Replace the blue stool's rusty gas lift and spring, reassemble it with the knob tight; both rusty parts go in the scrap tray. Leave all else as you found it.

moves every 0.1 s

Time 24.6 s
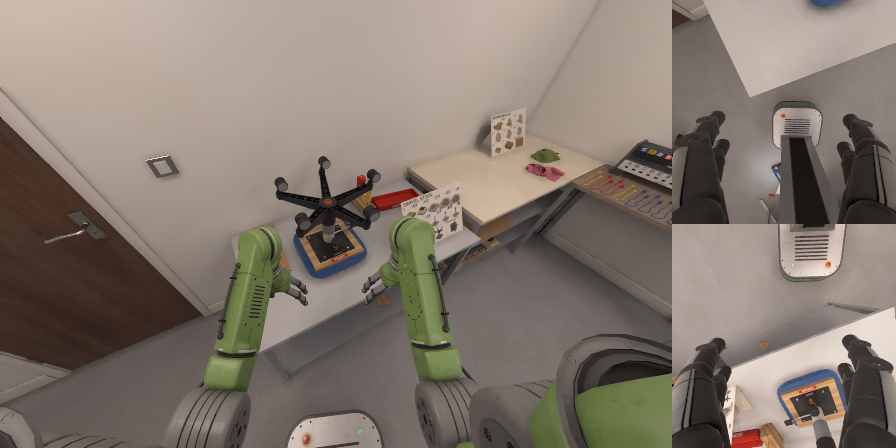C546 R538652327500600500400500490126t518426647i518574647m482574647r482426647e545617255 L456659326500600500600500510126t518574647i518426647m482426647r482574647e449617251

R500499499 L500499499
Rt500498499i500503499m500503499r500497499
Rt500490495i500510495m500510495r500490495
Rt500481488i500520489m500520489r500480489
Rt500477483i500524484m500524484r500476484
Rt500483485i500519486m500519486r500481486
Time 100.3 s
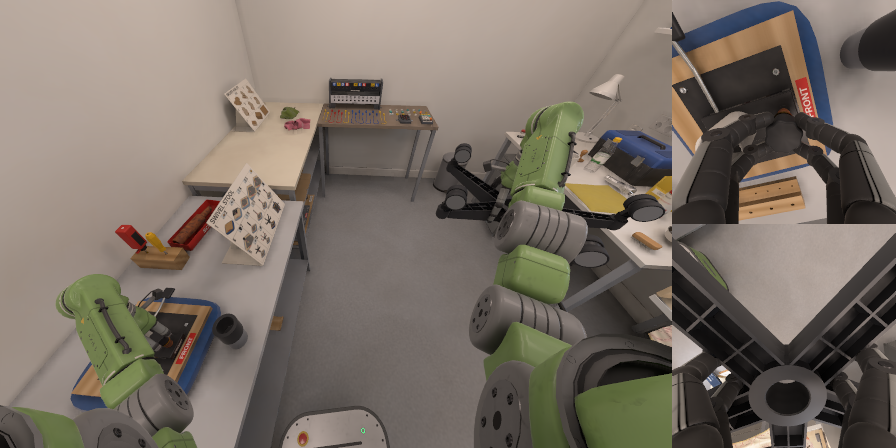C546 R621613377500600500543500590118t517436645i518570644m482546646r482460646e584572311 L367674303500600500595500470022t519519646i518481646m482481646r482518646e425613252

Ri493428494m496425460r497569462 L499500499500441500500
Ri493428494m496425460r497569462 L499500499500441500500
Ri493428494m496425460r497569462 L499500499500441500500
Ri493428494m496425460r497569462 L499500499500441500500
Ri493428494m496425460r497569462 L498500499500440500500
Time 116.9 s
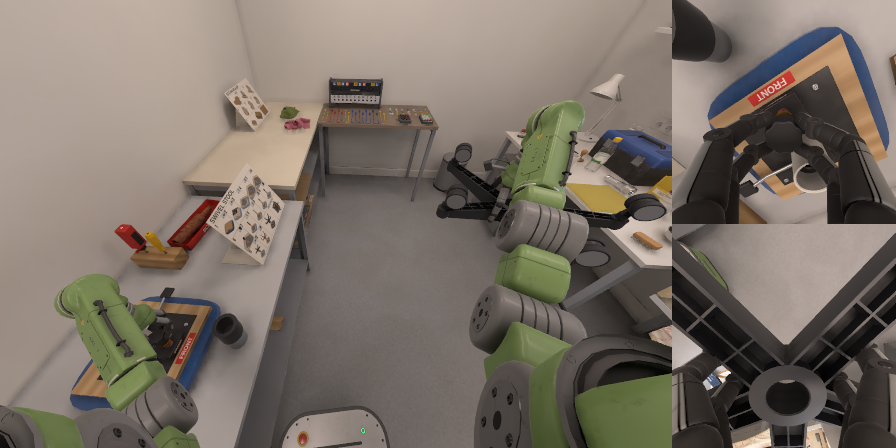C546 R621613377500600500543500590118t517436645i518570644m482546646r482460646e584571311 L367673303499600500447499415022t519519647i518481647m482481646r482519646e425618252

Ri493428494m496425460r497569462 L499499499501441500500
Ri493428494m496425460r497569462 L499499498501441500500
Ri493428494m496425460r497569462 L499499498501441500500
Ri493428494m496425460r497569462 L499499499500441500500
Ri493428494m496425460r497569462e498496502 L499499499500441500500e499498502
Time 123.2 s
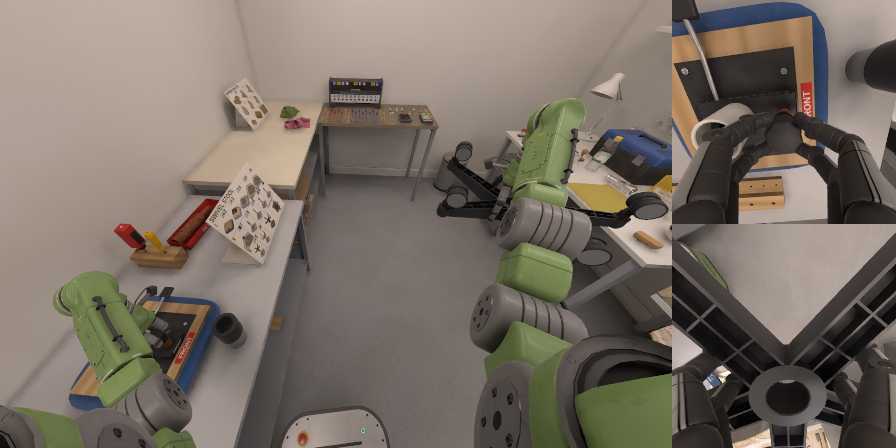C546 R621612377500600500543500590118t517436645i518570644m482546646r482460646e584570311 L367671303500600499599500488020t519517646i518481646m482480646r482519646e425612252

Ri493428494m496425460r497569462 L499499498501444500500
Ri493428494m496425460r497569462 L499500498500444500500
Ri493428494m496425460r497569462 L499500498500443500500
Ri493428494m496425460r497569462 L499499498500443500500
Ri493428494m496425460r497569462 L499499498500444500500
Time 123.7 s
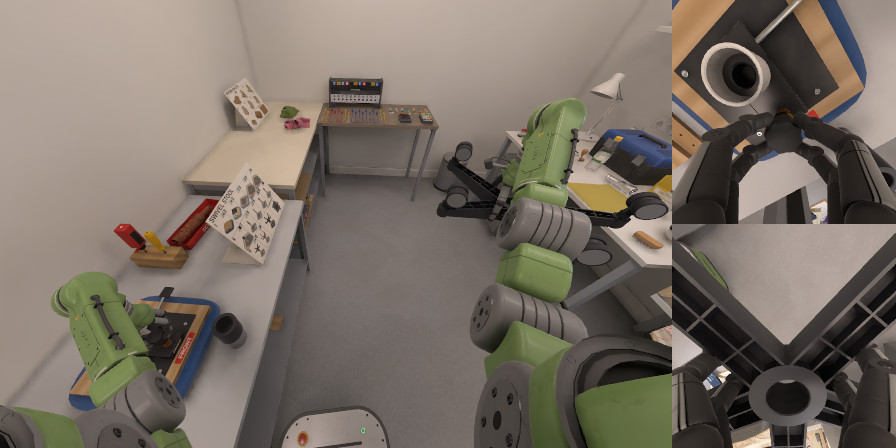C546 R621612377500600500543500590118t517436645i518570644m482546646r482460646e584570311 L367671303500600500570500572020t519517646i518481646m482480646r482519646e425606252

Ri493428494m496425460r497569462 L499500498500444500500
Ri493428494m496425460r497569462 L499500498500450500500
Ri493428494m496425460r497569462 L499499498500471500500
Ri493428494m496425460r497569462 L499498498500490500500
Ri493428494m496425460r497569462 L499497498
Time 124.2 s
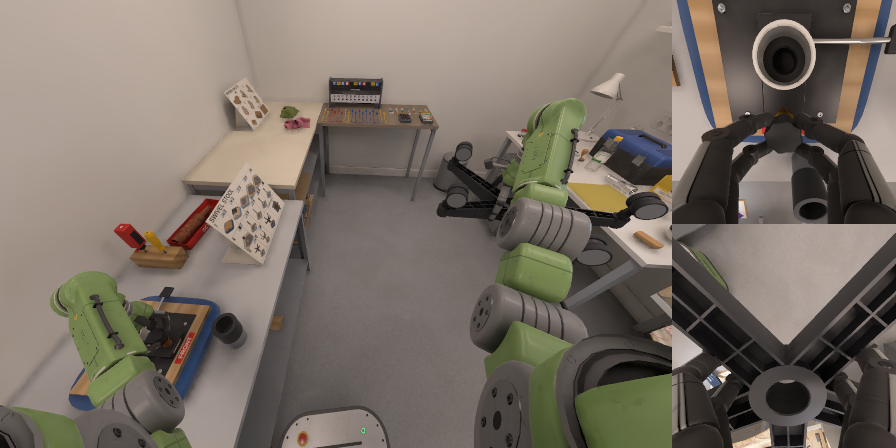C546 R621612377500600500543500590118t517436645i518570644m482546646r482460646e584570311 L367671303500600500510500600020t519517646i518481646m482480646r482519646e425606252

Ri493428494m496425460r497569462 L499497499
Ri493428494m496425460r497569462
Ri493428494m496425460r497569462
Ri493428494m496425460r497569462
Ri493428494m496425460r497569462
Ri493428494m496425460r497569462 L499497498
Ri493428494m496425460r497569462 L499488498500501500500
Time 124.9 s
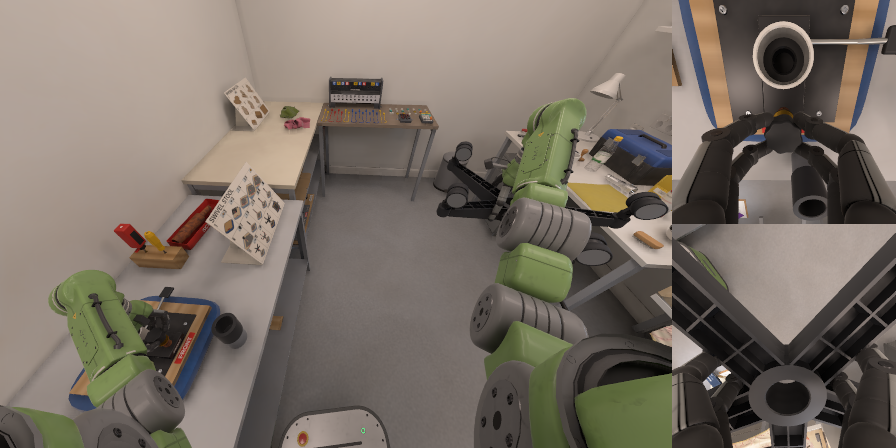C546 R621612377500600500543500590118t517436645i518570644m482546646r482460646e584570311 L367670303500600500510500599020t519517646i518481646m482480646r482519646e425606252

Ri493428494m496425460r497569462 L499482496500504500500
Ri493428494m496425460r497569462 L501484493500512500500t499485494i501521491m501522491r501479491
Ri493428494m496425460r497569462 L503490490500522499500
Ri493428494m496425460r497569462 L505496486500534499500
Ri493428494m496425460r497569462 L507502482500543499500
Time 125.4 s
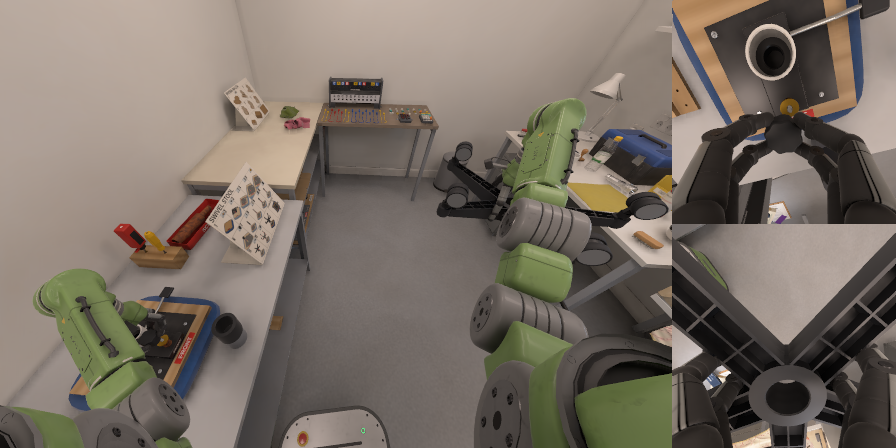C546 R621612377500600500543500590118t517436645i518570644m482546646r482460646e584570311 L370663298500600500548500588020t519517646i518481646m482480646r482519646e427608249

Ri493428494m496425460r497569462 L509508479500548500500
Ri493428494m496425460r497569462 L508512479500549500500
Ri493428494m496425460r497569462 L508515479500549500500
Ri493428494m496425460r497569462 L508516480500548499500i501521491m501522492r501479492
Ri493428494m496425460r497569462 L508518481499546499500i501521491m501522492r501479492
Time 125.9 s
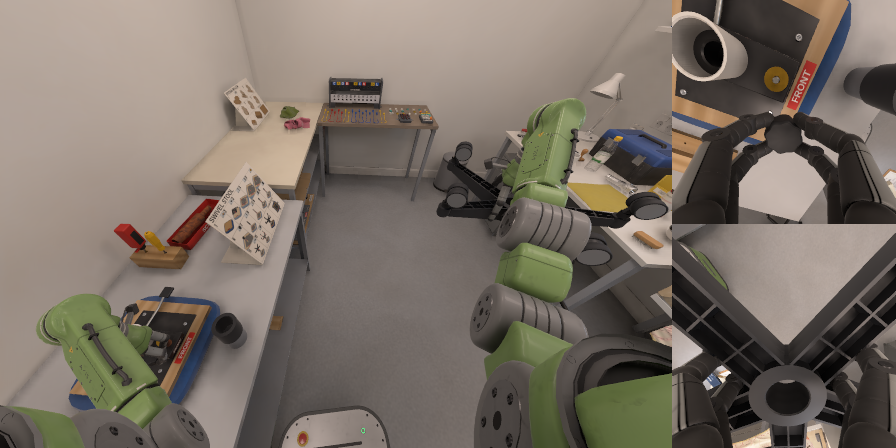C546 R621612377500600500543500590118t517436645i518570644m482546646r482460646e584570311 L375670289500600500598500519020t519517646i518481646m482480646r482519646e435615242

Ri493428494m496425460r497569462 L507521483499543500500i501521491m501522491r501479491
Ri493428494m496425460r497569462 L506525485500538500500i501521491m501522491r501479491
Ri493428494m496425460r497569462 L505526487500530499500i501521491m501522491r501479491
Ri493428494m496425460r497569462 L502525491500518500500i501521491m501522491r501479491
Ri493428494m496425460r497569462 L500522496500508500500i501521491m501522491r501479491
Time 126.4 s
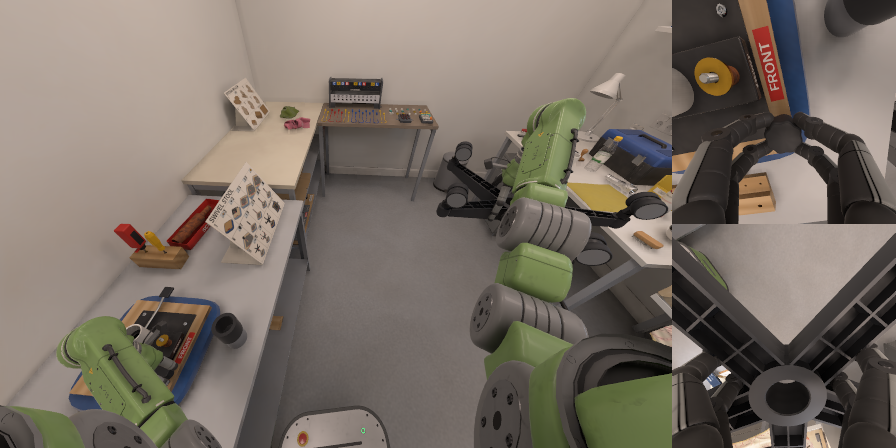C546 R621612377500600500543500590118t517436645i518570644m482546646r482460646e584570311 L377683283499600499594500467020t519517646i518481646m482480646r482519646e440623238

Ri493428494m496425460r497569462 L499516498i501521491m501522491r501479491
Ri493428494m496425460r497569462 L499511499i501521491m502522491r502479491
Ri493428494m496425460r497569462 Li502521491m502522491r502479491e500527500
Ri493428494m496425460r497569462 Li502521491m502522491r502479491e500526500
Ri493428494m496425460r497569462 Li502521491m502522491r502479491
Ri493428494m496425460r497569462 Li502521491m502522491r502479491e500526500
Ri493428494m496425460r497569462 Li502521491m502522491r502479491
Ri493428494m496425460r497569462 Li502521491m502522491r502479491
Ri493428494m496425460r497569462 L499501498t499490496i501514495m501515495r501486495
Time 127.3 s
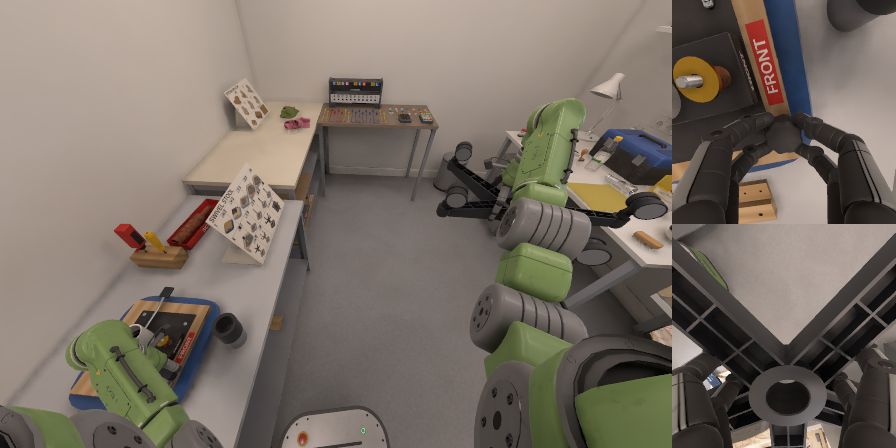C546 R621612377500600500543500590118t517436645i518570644m482546646r482460646e584570311 L377687283499600499594500467020t519517646i518481646m482480646r482519646e440624238

Ri493428494m496425460r497569462 Lt500498499i500504499m500504499r500497499
Ri493428494m496425460r497569462 Lt500501500i500499500m500499500r500501500
Ri493428494m496425460r497569462 Lt500501500i500499500m500499500r500501500
Ri493428494m496425460r497569462 Lt500502500i500498500m500498500r500501500
Ri493428494m496425460r497569462 Lt500502500i500498500m500498500r500502500
Ri493428494m496425460r497569462 Lt500507500i500494500m500494500r500506500
Ri493428494m496425460r497569462 Lt499508500i500493500m500494500r500507500
Ri493428494m496425460r497569462 Lt499505500i500495500m500496500r500505500
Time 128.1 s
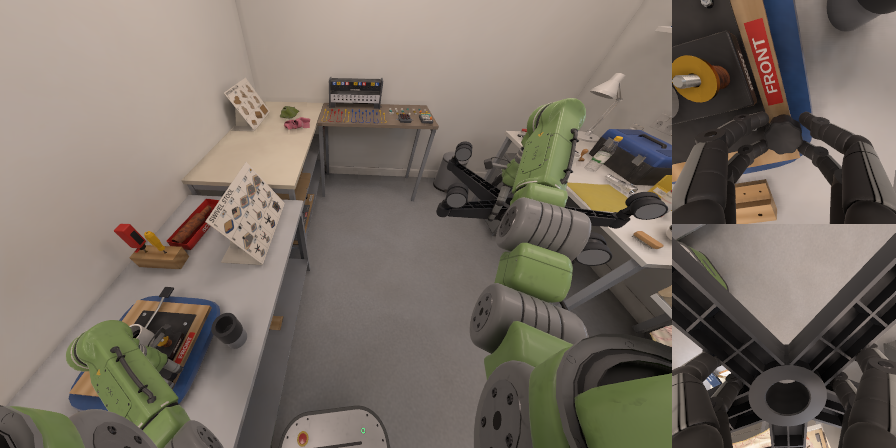C546 R621612377500600500543500590118t517436645i518570644m482546646r482460646e584570311 L378687283499600499594500467036t519526646i518474646m482474646r482526646e440624238

Ri493428494m496425460r497569462 Li500499500m500499500r500501500
Ri493428494m496425460r497569462 L499498499m500501500
Ri493428494m496425460r497569462 L499491499
Ri493428494m496425460r497569462 L499483499
Ri493428494m496425460r497569462 L498474501501502500500
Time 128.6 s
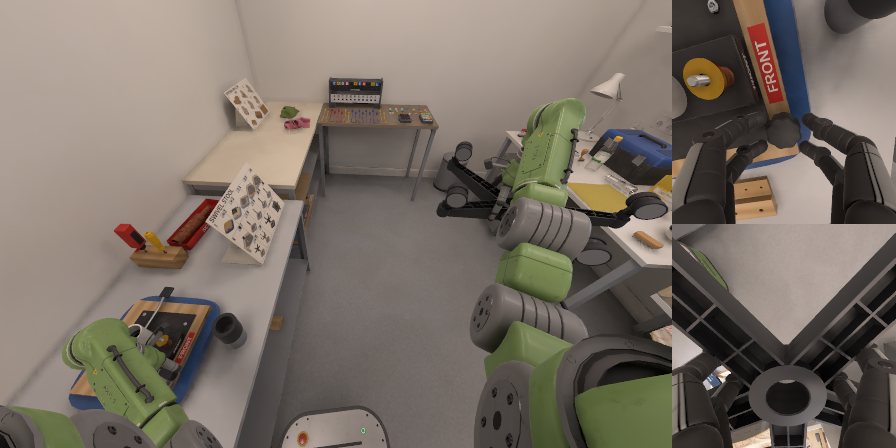C546 R621612377500600500543500590118t517436645i518570644m482546646r482460646e584570311 L378683283499600499594501467039t518527646i518473646m482473646r482527646e440623238

Ri493428494m496425460r497569462 L495469507501506500500
Ri493428494m496425460r497569462 L490469521500515499500
Ri493428494m496425460r497569462 L486473534499524499500
Ri493428494m496425460r497569462 L485480542500529499500
Ri493428494m496425460r497569462 L487490541500528500500
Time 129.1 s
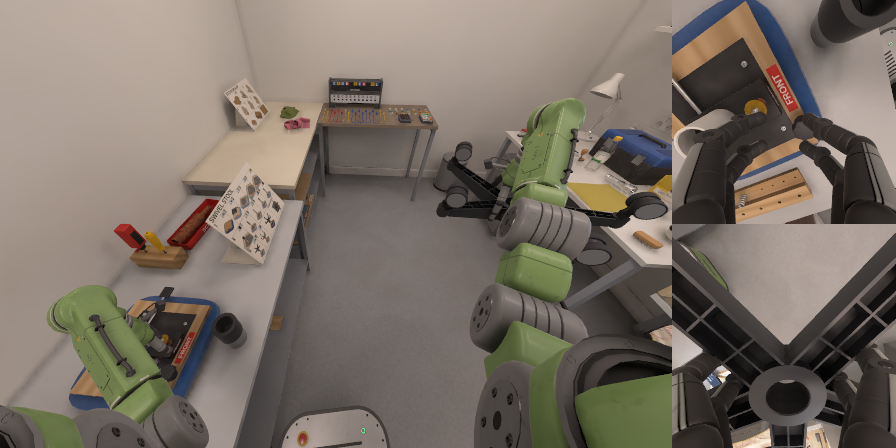C546 R621612377500600500543500590118t517436645i518570644m482546646r482460646e584570311 L373669297500600499579500439039t518527646i518473646m482473646r482527646e431617247

Ri493428494m496425460r497569462 L491500530501520500500
Ri493428494m496425460r497569462 L495505516501512500500
Ri493428494m496425460r497569462 L498504505
Ri493428494m496425460r497569462
Ri493428494m496425460r497569462
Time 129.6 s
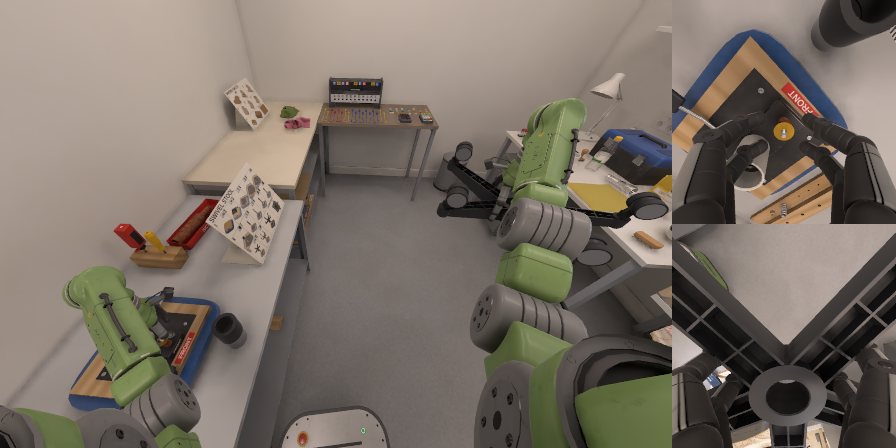C546 R621612376500600500543500590118t517436645i518570644m482546646r482460646e584570311 L371670306500600500565500424039t518527646i518473646m482473646r482527646e426617252

Ri493428494m496425460r497569462
Ri493428494m496425460r497569462
Ri493428494m496425460r497569462
Ri493428494m496425460r497569462 L499501498
Ri493428494m496425460r497569462
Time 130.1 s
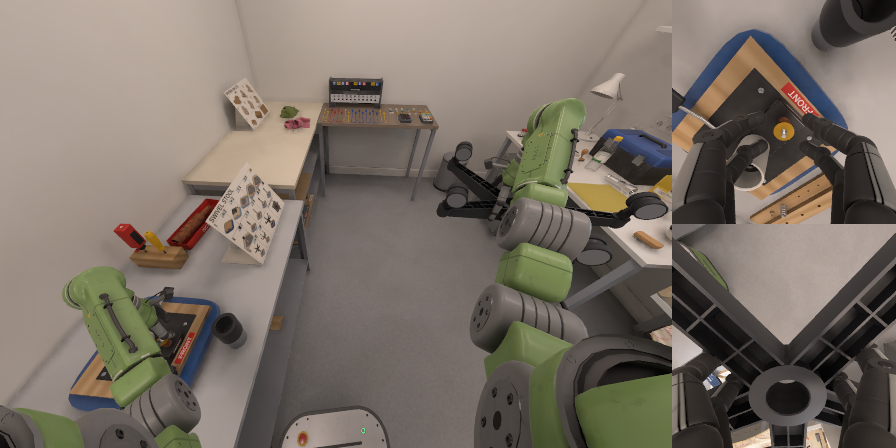C546 R621612377500600500543500590118t517436645i518570644m482546646r482460646e584570311 L371670306499600500565500424039t518527646i518473646m482473646r482527646e426617252

Ri493428494m496425460r497569462
Ri493428494m496425460r497569462
Ri493428494m496425460r497569462
Ri493428494m496425460r497569462
Ri493428494m496425460r497569462 L498507498
Ri493428494m496425460r497569462 L498517498
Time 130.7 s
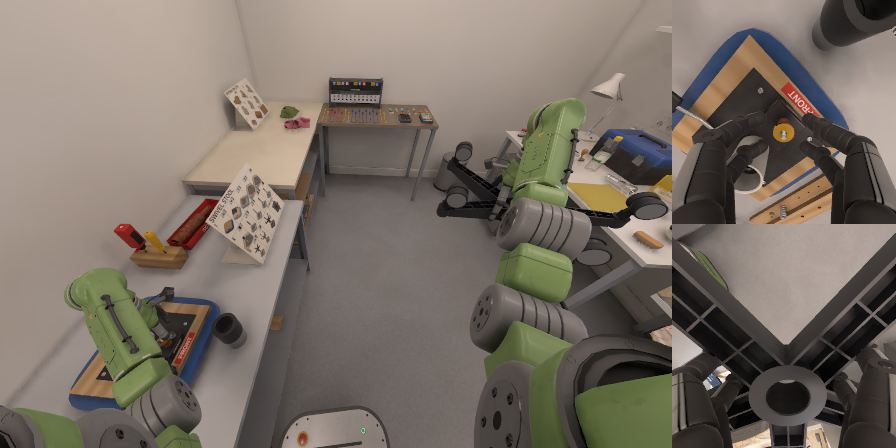C546 R621612377500600500543500590118t517436645i518570644m482546646r482460646e584570311 L371672305500600500565500424039t518527646i518473646m482473646r482527646e426618252

Ri493428494m496425460r497569462 L498525498
Ri493428494m496425460r497569462 L498527498
Ri493428494m496425460r497569462 L499524498
Ri493428494m496425460r497569462 L499517498
Ri493428494m496425460r497569462 L499510499
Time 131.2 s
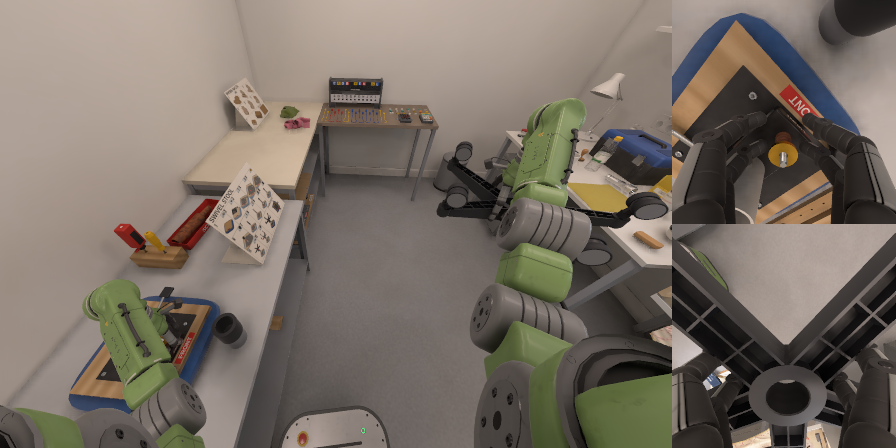C546 R621612377500600500543500590118t517436645i518570644m482546646r482460646e584570311 L371683305500600500565500424039t518527646i518473646m482473646r482527646e427623252

Ri493428494m496425460r497569462
Ri493428494m496425460r497569462
Ri493428494m496425460r497569462
Ri493428494m496425460r497569462
Ri493428494m496425460r497569462
Ri493428494m496425460r497569462 L499500498t500496500i500503500m500504500r500497500
Ri493428494m496425460r497569462 Lt500495500i500504500m500505500r500496500
Ri493428494m496425460r497569462 Lt500495500m500505500
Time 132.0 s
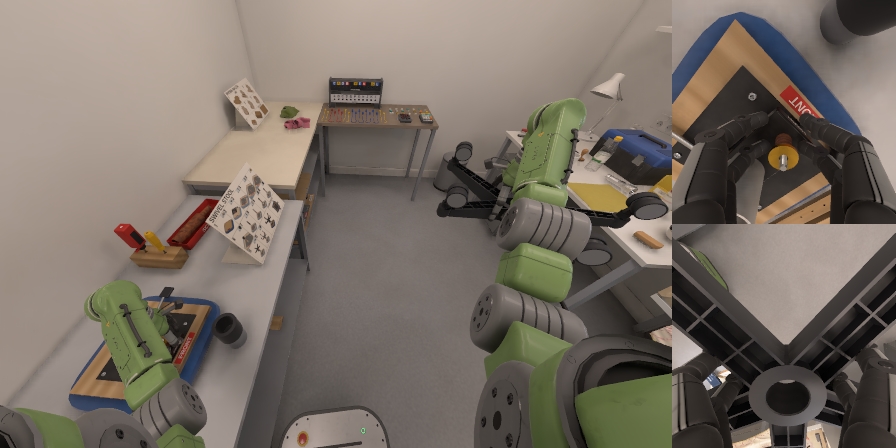C546 R621612377500600500543500590118t517436645i518570644m482546646r482460646e584570311 L371684305499600500565500424032t518523646i518475646m482477646r482524646e427623252

Ri493428494m496425460r497569462 Lt500495500i500504500m500505500r500496500
Ri493428494m496425460r497569462 Lt500495500m500505500r500496500
Ri493428494m496425460r497569462 Lt500495500i500504500m500505500
Ri493428494m496425460r497569462 Lt500495500m500505500r500496500
Ri493428494m496425460r497569462 Lt500496500i500504500m500505500
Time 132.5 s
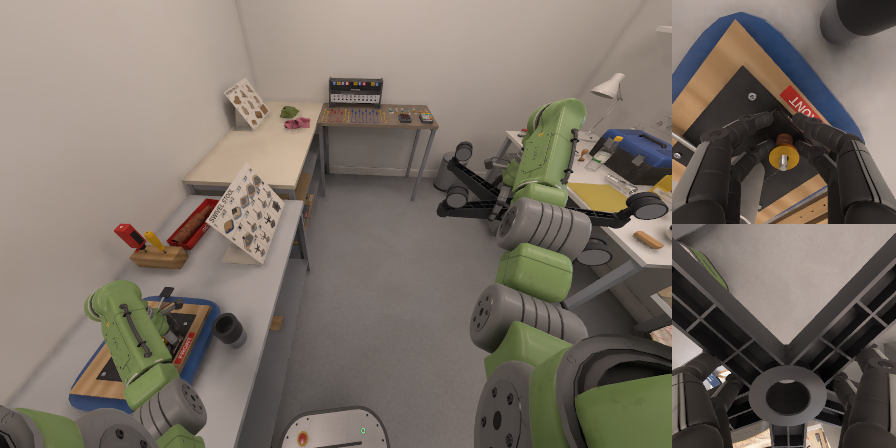C546 R621612377500600500543500590118t517436645i518570644m482546646r482460646e584570311 L371684305499600500565500424020t518516646i518480646m482483647r482519646e427623252

Ri493428494m496425460r497569462 Lt500496500i500503501m500505500r500496501
Ri493428494m496425460r497569462 Lt500496501i500503501m500499500r500501501
Ri493428494m496425460r497569462 Lt500496500i500504500m500499499r500501500
Ri493428494m496425460r497569462 Lt500495500i500505500
Ri493428494m496425460r497569462 Lt500494500i500505500
